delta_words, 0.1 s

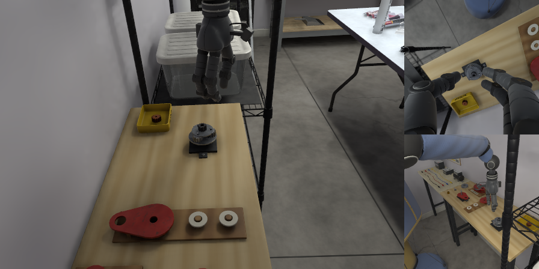R 19 354 678, 0 100 0, -50 0 -87, 45, tips 0 -35 176, 15 33 178, -15 33 178. Base. Camera 543, -3 59 80, 100 5 0

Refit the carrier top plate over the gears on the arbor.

R right 4 up 3 near 2 tipaway 0 open 1t500500500m500500500 B500500500
